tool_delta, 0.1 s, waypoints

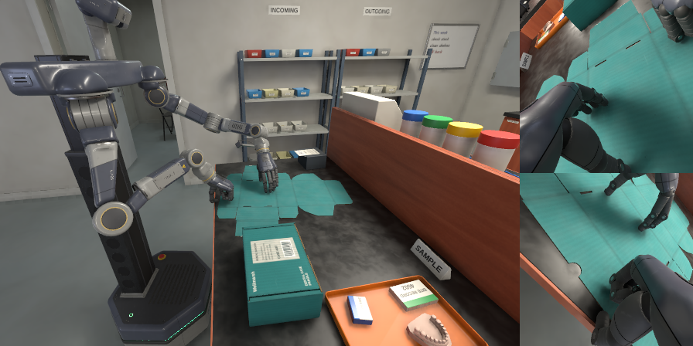R -159 524 807, -8 100 -3, 93 9 37, 4, tips 17 23 106, 21 42 63, 6 44 75, -10 40 67, -21 39 60. L 10 501 915, 1 100 -1, -26 1 97, 93, tips 15 6 124, 21 -98 126, 4 -105 124, -12 -100 122, -28 -99 105. Base. Camera 1337, -1 44 90, 100 2 0

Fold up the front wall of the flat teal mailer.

R497506502500500500499t500500501i500500500m500500499r500500500l500500500 L502502517498501501486t500486502i500504501m501505501r500500500l500499500 B500500500
